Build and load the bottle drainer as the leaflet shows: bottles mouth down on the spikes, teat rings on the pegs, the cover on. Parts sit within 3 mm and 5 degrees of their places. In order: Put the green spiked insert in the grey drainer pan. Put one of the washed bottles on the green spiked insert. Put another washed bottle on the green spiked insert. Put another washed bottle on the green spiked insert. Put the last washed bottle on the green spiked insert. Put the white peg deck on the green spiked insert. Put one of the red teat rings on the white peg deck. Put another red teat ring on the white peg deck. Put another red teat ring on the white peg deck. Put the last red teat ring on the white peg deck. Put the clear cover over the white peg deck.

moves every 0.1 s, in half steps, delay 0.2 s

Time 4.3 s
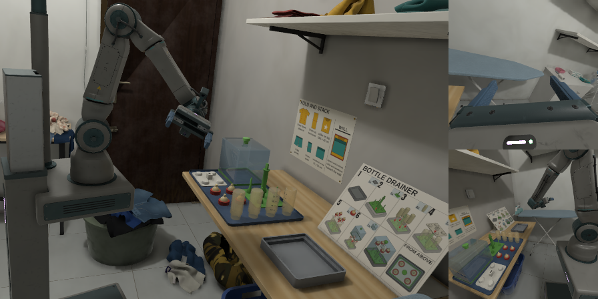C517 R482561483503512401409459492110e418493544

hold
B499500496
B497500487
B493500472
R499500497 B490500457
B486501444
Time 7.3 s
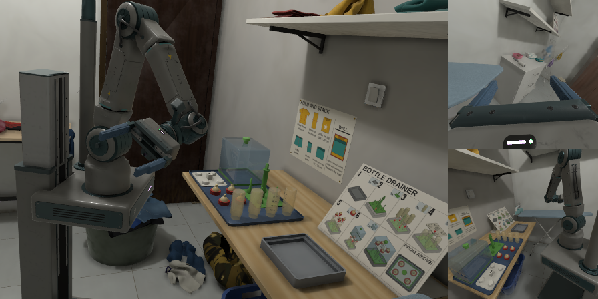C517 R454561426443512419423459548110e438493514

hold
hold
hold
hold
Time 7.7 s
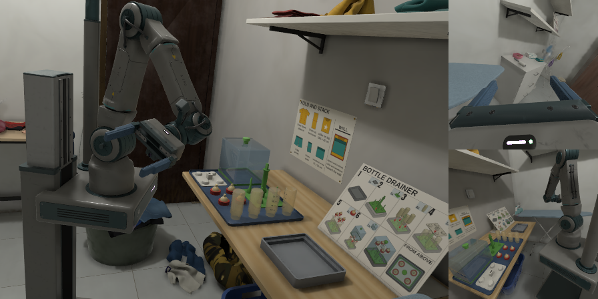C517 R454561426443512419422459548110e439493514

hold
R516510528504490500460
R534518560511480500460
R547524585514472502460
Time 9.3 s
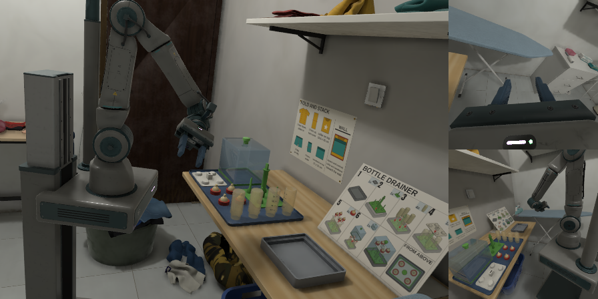C517 R488580487503544410417452473050e427491525

R558534604520468500500
R557532606520468500500
R557532606519468501500
R557532606519468501500
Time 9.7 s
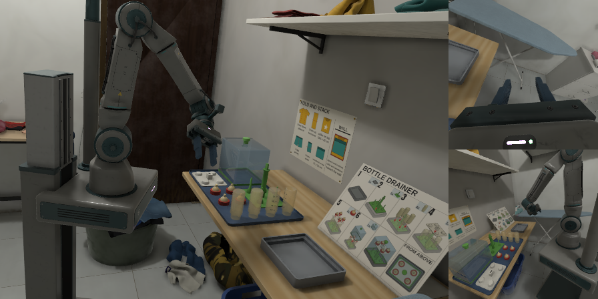C517 R501588511524557421427457447050e431492528

R556534606519466501500
R555532607521466502500
R555532607521466502500
R557532608519468501500
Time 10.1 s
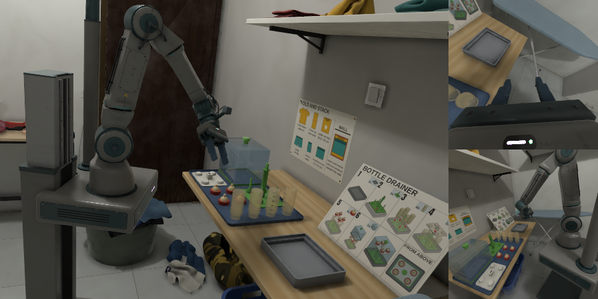C517 R510593529538565434440463429050e438493532

R555532607519468501500
R554530609520468500500
R554530609520466500500
R552530608519466501500
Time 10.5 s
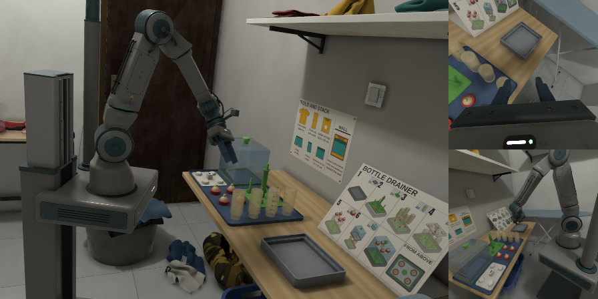C517 R521599551550573453458472414050e446495536

R552530608519466501500
R552530608521466502500
R551530610521466502500
R551530610519468501500
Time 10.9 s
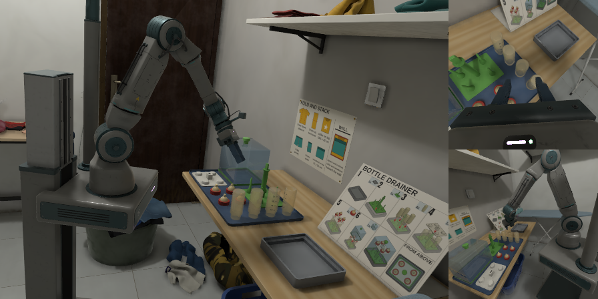C517 R531605573557578475480484403050e454499541

R550528608520468500500
R546526597518470499500
R540520582515474500500
R525512549511484500500
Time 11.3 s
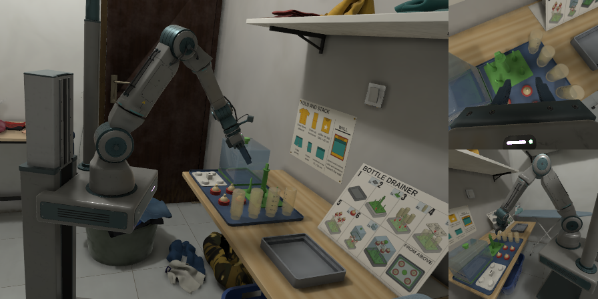C517 R542612597560580500503497400050e464505546

R511504520
hold
hold
hold
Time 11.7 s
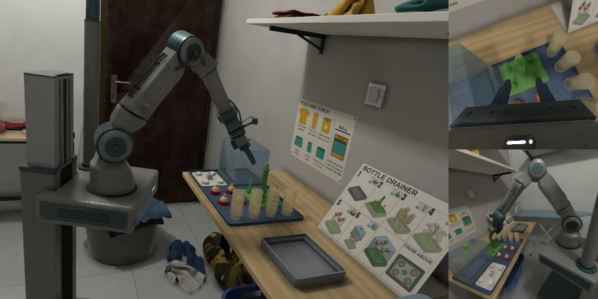C517 R544613602559580505508500400050e468507547

R520524504498498499500
R540548508
R556570510498498499500
R559572509
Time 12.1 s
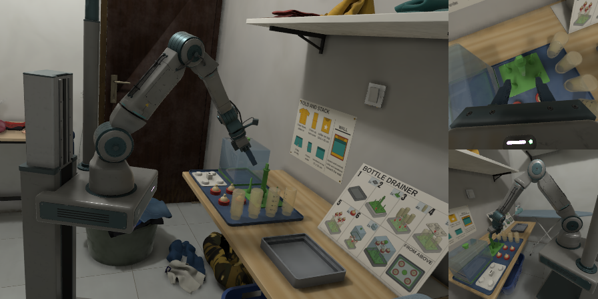C517 R549619603560580505509499400050e471511550

R556570506
R554568505
R542552502
R528534501
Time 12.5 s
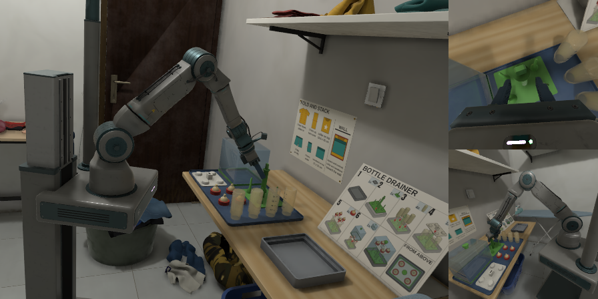C517 R559631604560580505510499400050e482522555

R513514501
hold
R500500500
hold
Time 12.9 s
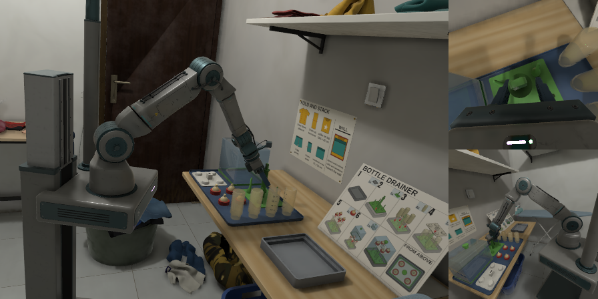C517 R563636605560580505510499400050e486526557

hold
R500500500500500500460
R500500500500500500460
R500500500500500500460
R498500499500500500478
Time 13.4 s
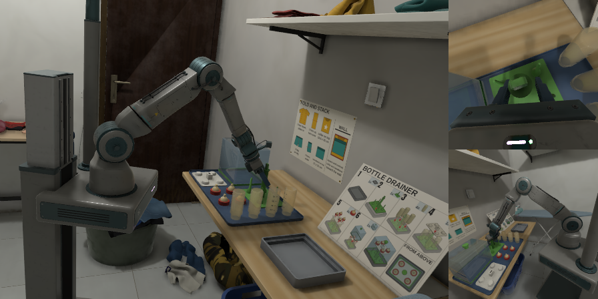C517 R563636605560580505510499400022e486526557

hold
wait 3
R503466499
R502430501
R502394501
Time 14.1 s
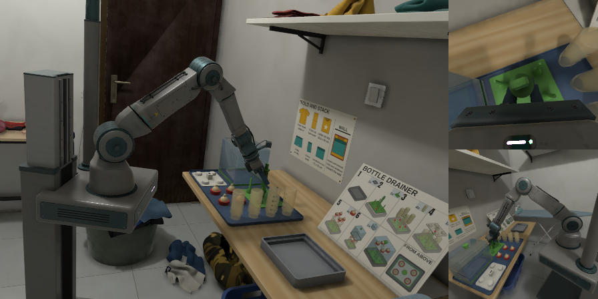C517 R563635605560580505510499400022e485525556

R500384500
R502378501
R504378495
R507384479499500497500
